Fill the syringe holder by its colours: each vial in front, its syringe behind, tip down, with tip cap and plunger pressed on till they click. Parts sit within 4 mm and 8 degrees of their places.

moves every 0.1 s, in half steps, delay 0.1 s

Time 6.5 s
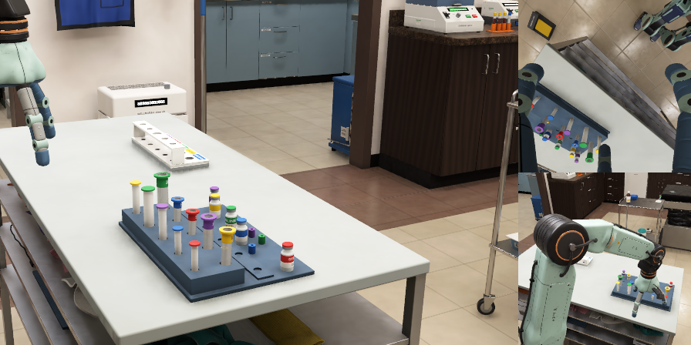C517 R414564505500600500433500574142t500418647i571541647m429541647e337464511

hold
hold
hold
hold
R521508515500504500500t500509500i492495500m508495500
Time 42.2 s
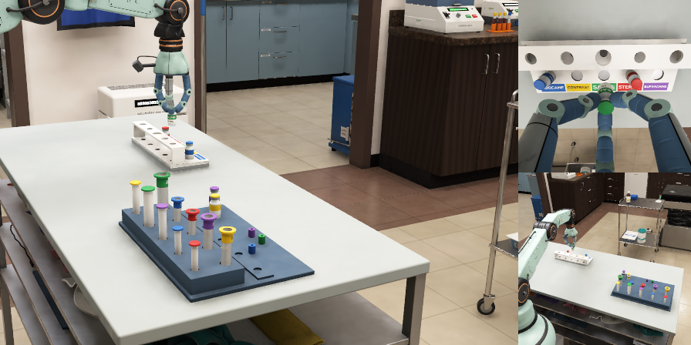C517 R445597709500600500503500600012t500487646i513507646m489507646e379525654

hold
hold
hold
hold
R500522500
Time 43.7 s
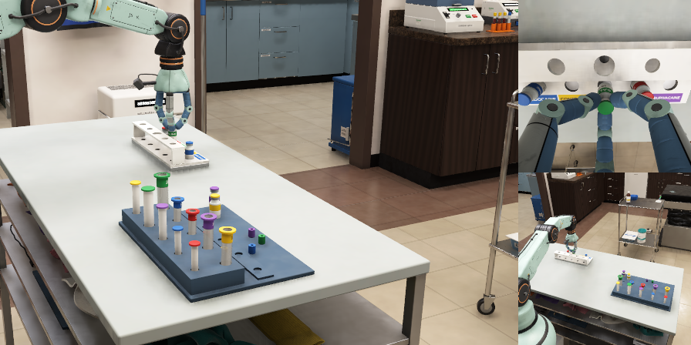C517 R446609709500600500503500600012t500487646i513508646m488507646e380530655

R500522500
R500512500
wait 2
Rt500506498i491495496m508496496
Rt500499500i499500500m501500500
Rt500498500i502501500m498501500
Rt500496500i503502500m497502500
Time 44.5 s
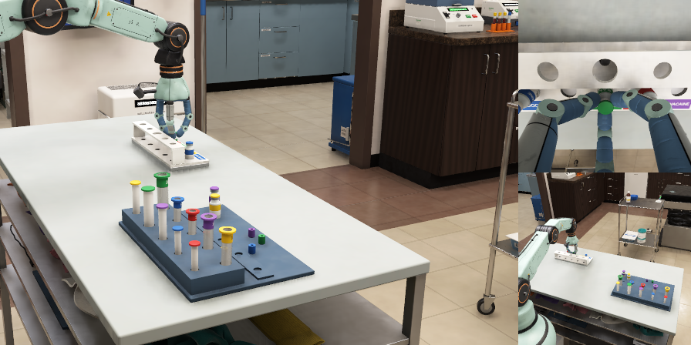C517 R446613709501600500503500600015t500485647i514508647m487507647e380531655

Rt500496500i504502500m496502500
Rm497502500
Rt500498500i501500500m497502500
Rt500498500
hold
Ri500501500
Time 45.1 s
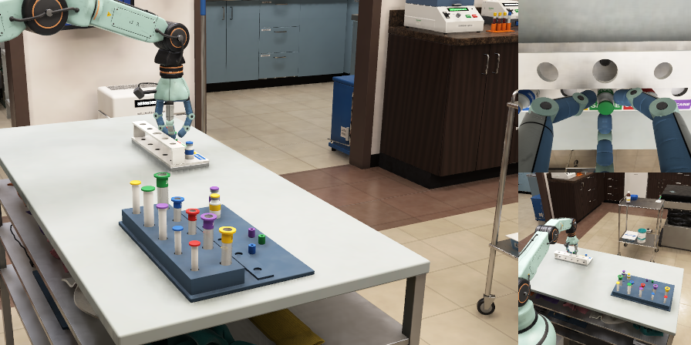C517 R446613709501600500503500600025t500480646i518510646m482510647e380531655

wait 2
R500476497t500498500i502501500m498501500
R503454490
R512456456t500498500
R524472421
R529482401
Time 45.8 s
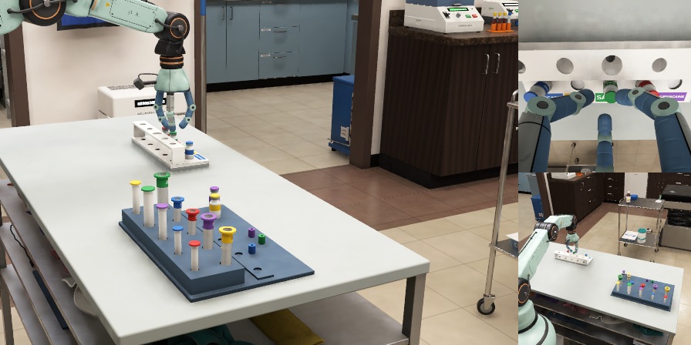C517 R447606705501600500503500600029t500477646i519512647m481511647e380524652

R531492398
R531496398498502501500
R531498398
R530500399498504501500
R530502399
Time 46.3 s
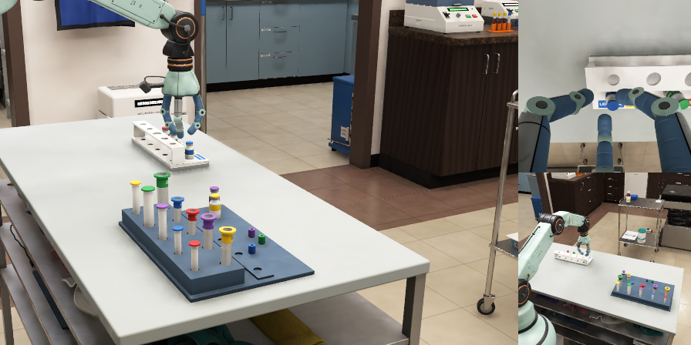C517 R455604677501600500504500600030t500477646i520512647m480512647e384511638

R531504398500502500500
R531502398500502500500
R530504399
R530504399499502498500
R530504399
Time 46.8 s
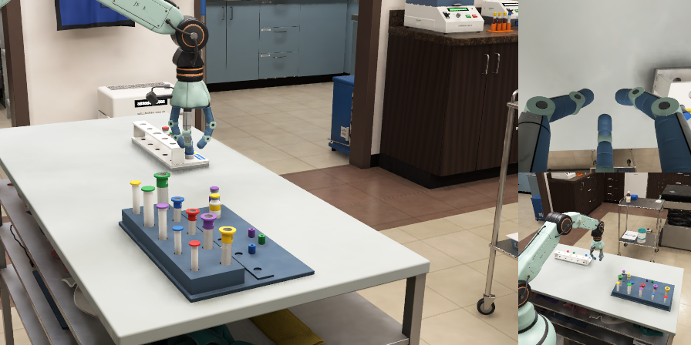C517 R464605649500600500506500600030t500477646i520512647m480512647e388507624

R530504399498502501500
R530504399498502501500
R530504399
R531504400499502498500
R530504399
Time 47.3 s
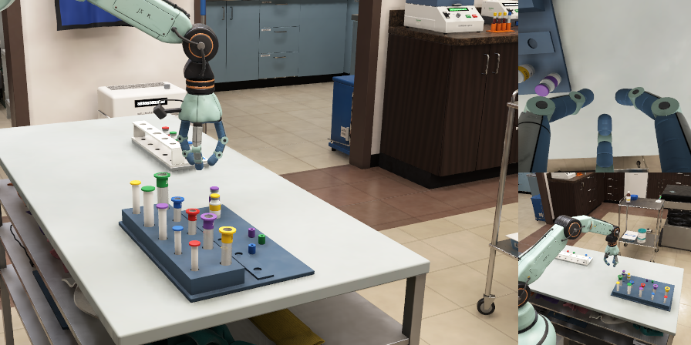C517 R472606621500600500508500600030t500477646i520512647m480512647e392509610

R529504401500502500500
R529504407
R521504427498502501500
R513502451
R507502475
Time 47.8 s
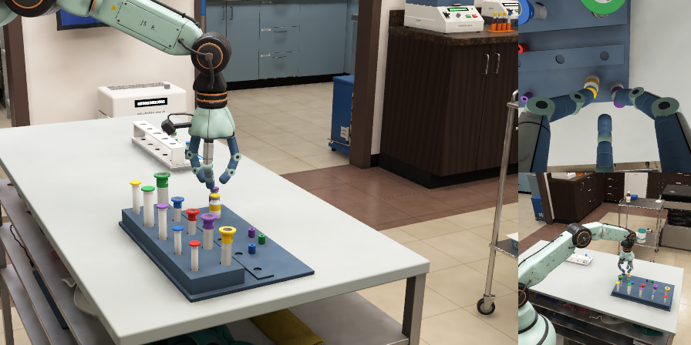C517 R479607595499600500510500600030t500477646i520512647m480512647e397517597

R502502493
hold
hold
R500512500
R502526499
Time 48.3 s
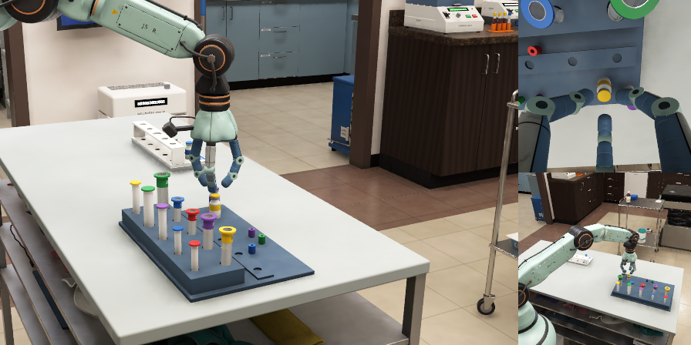C517 R480607592500600500510500600030t500477646i520512647m480512647e397519596

R502530499
R501526502t500505500i496497500m504497500
R498518501
R500508500t500505500i496497500m505497500
Rt500505500i495497500m505497500
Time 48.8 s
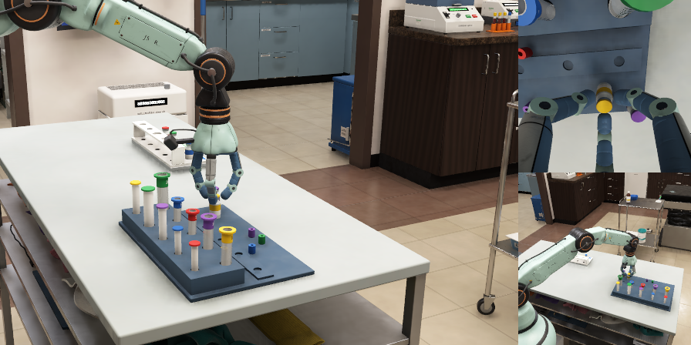C517 R480614592499600500510500600023t500481647i517510647m483510647e399522596

Rt500505500m505497500
Rt500505500i495498500m505497500
Rt500503499i496498498m505498498
Rt500507496i490494494m511494493
Rt500512493i484491490m516490489
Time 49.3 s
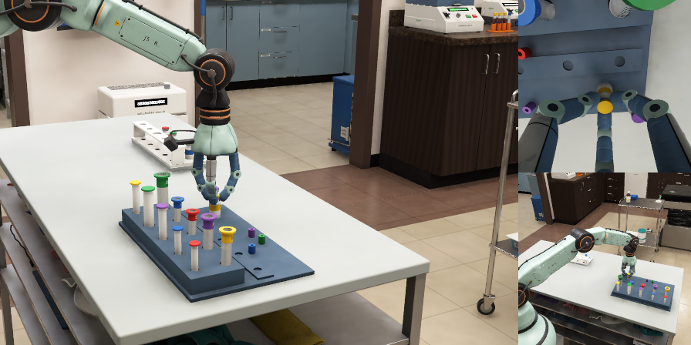C517 R480614592500600500510500600015t500485647i514508648m487508648e399522596

Ri484491490m516490489
hold
R500496500
R498476501m516491491
R498452507i485492491
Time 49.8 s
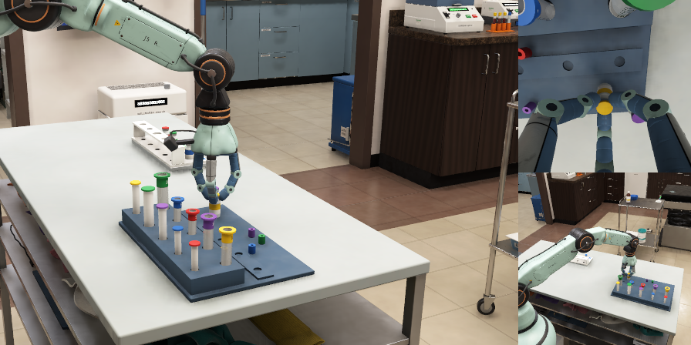C517 R480613592500600500510500600012t500486646i513507646m488507646e399522596

R493432525
R487424549
R480436574
R476458589500498500500
R474476596
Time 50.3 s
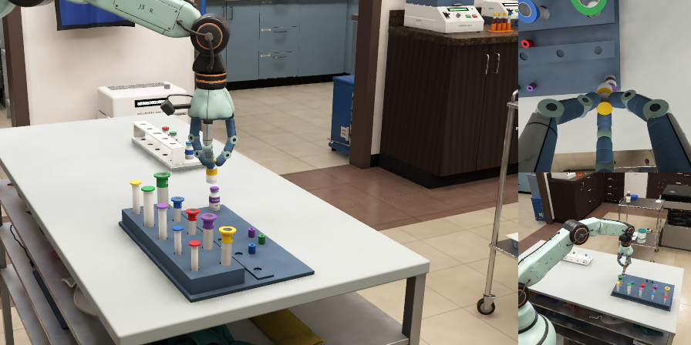C517 R477597602500600500510500600012t500486646i513507646m488507646e394511601

R472486600500498500500
R472494600
R473498602501498502500
R473500602501496502500
R471500603
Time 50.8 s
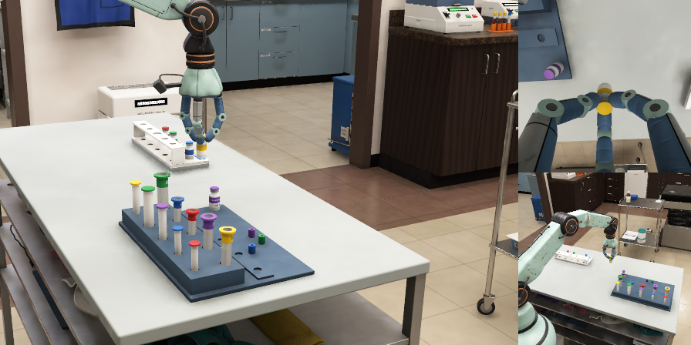C517 R470593630500600499508501600012t500486646i513507646m488507646e389504614

R471498603
R473500602502498499500
R472500600
R472500600501498502500
R472502600501498502500
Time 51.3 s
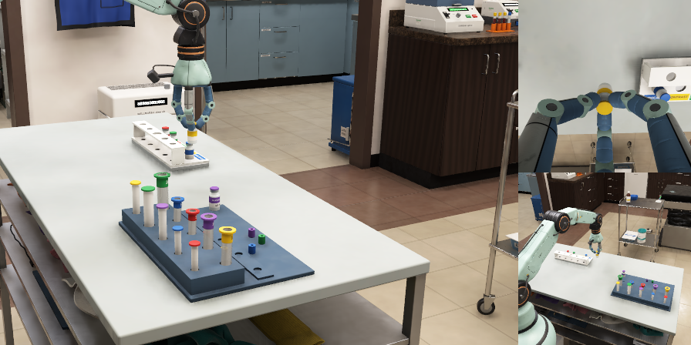C517 R462593658501600499506501600012t500486646i513507646m488507646e385505628

R473506602501496502500
R475510601
R475520598502498499500
R474536589
R478548575
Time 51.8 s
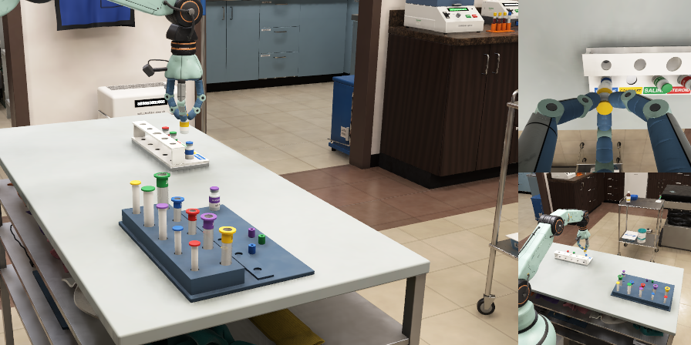C517 R455596686500600500503500600012t500486646i513507646m488507646e383514642

R488552548
R495544521
R498524504
Rt500512494i485493492
hold
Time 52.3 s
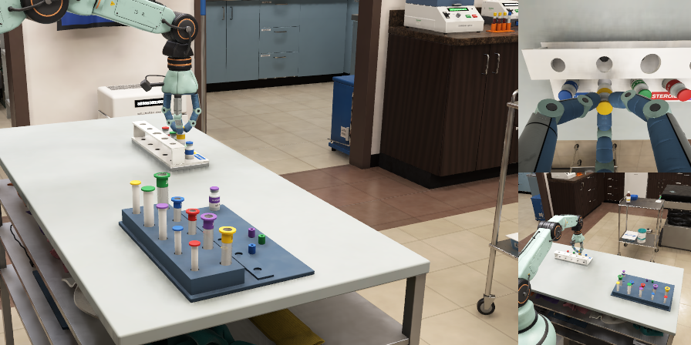C517 R452607697500600500503500600012t500486646i513507646m488507646e383524648

hold
R500518500
R501532502499500498500
R501532502
R501522502
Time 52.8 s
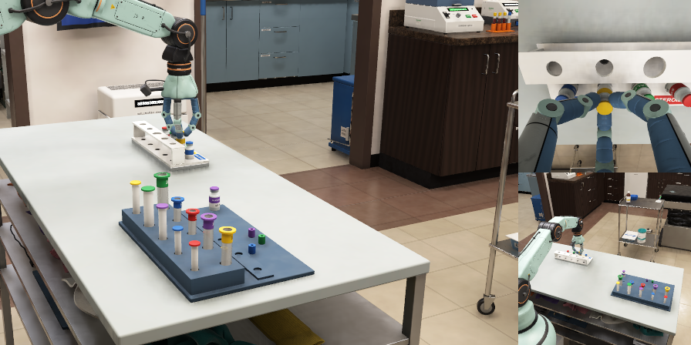C517 R452610697500600500503500600012t500486646i512507646m488507646e383526649

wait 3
R500502500t500509496i489494494m512492493
Rt500503499i496498498m504497498
Rt500499500i501501500m499501500
Rt500497500i503502500m497502500
Rt500495500i504502500m496502500
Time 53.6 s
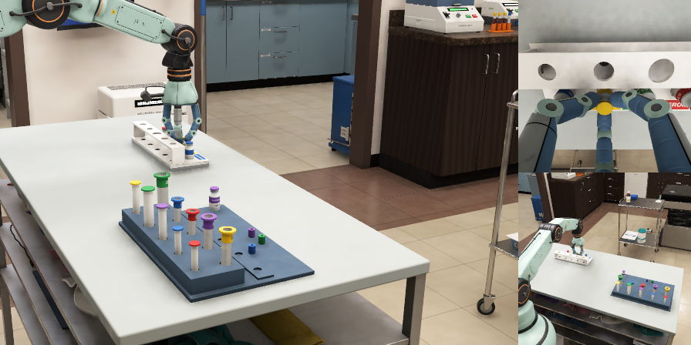C517 R452613698501600500503500600016t500484646i514508646m486508647e384527649

hold
Rm497502500
Rt500499500i501501500
Rt500499500i501501500m499501500
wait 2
R500476497t500498500i502501500m498501500
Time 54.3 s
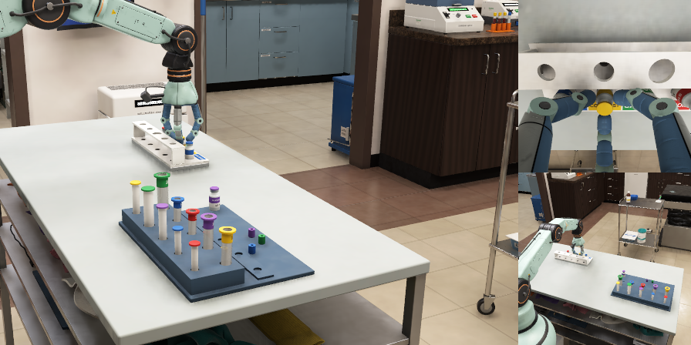C517 R452613698501600500503500600025t500479646i518510646m482510647e384528649

R503454488
R513460453t500498500
R524476418498500501500
R529488401
R531496398500502500500
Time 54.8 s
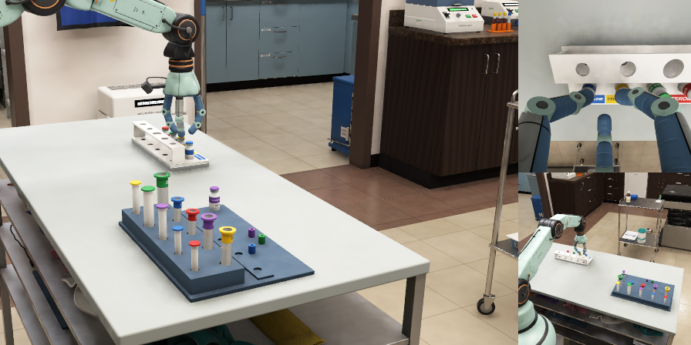C517 R455606688501600499503501600029t500477646i519511646m480511647e384519644

R530500399
R528500400500502500500
R530502399
R531502398498502501500
R531502398498502501500
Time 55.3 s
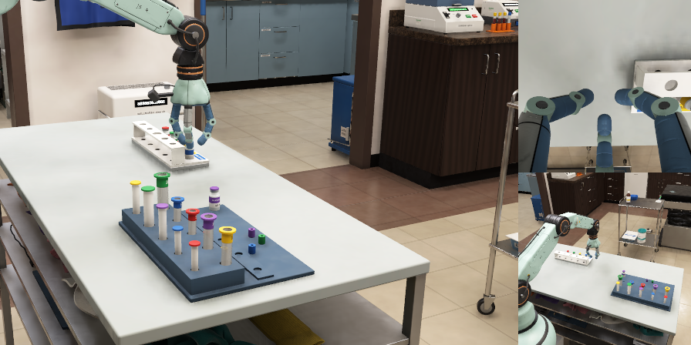C517 R463605660501600500505500600030t500477646i519511646m480511647e388511629

R530502399500502500500
R530502399500502500500
R530504399
R530504399500502500500
R530502399
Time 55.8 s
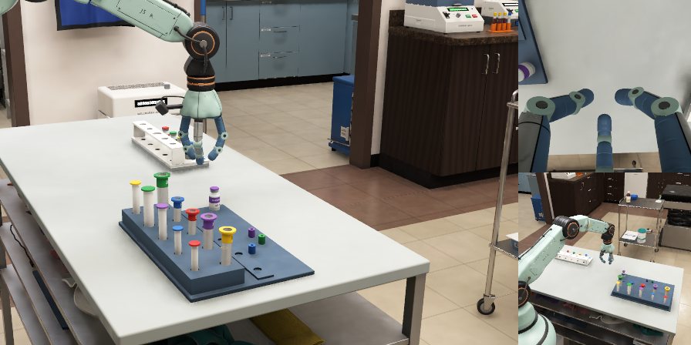C517 R471606632500600500506500600030t500477646i519511646m480511647e392511615

R528502403499502498500
R527502405
R521502427
R516502451
R508502477498502501500
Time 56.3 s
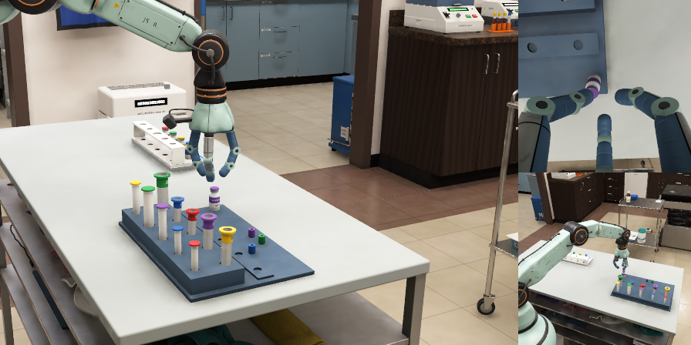C517 R478607606500600500508500600030t500477646i519511646m480511647e396516603

hold
hold
hold
R500514500
R498528501
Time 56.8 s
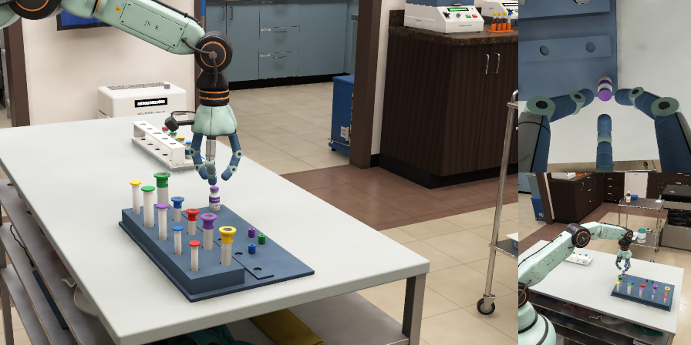C517 R479607603500600500509500600030t500477646i519511646m480511647e397518601

R498532501
R500524500t500505500i496498500m505498500
R500516500
R500508500t500505500i496498500m505497500
Rt500505500i496498500m505497500
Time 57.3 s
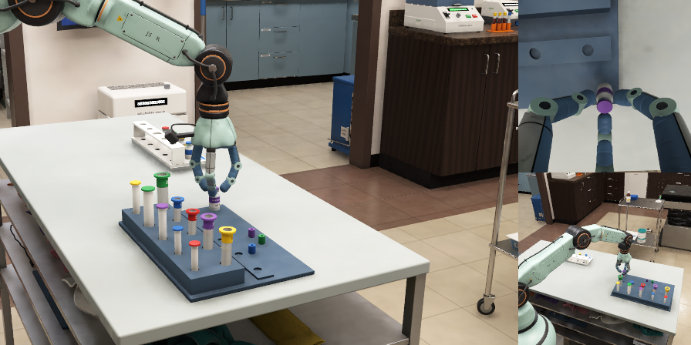C517 R479614603500600500509500600023t500481647i517510646m483510647e398521601

Rt500505500i496498500m505497500
Rt500505500i496498500m505497500
Rt500502499i498498499m503498498
Rt500506496i491495495m510494494
Rt500511494i486491491m515491490
